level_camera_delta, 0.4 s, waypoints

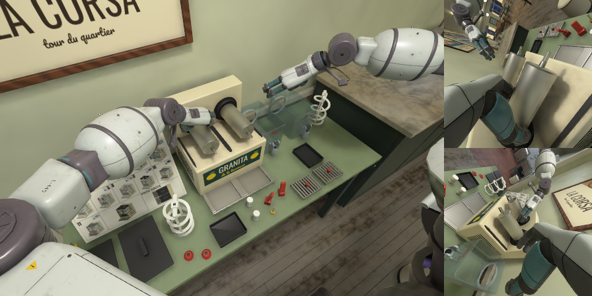R 223 526 759, -23 82 53, -93 -2 -36, 82, tips 21 7 153, 30 109 154, 6 109 154. L -118 609 649, -21 82 53, -93 1 -38, 70, tips 24 -14 154, 30 -104 154, 7 -104 154. Base. Camera 869, -2 75 66, 100 2 0

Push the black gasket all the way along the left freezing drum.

R500501501500500500501t500500500i500500500m500500500 L511477481501499500510t498506499i500496500m498496500 B500500500
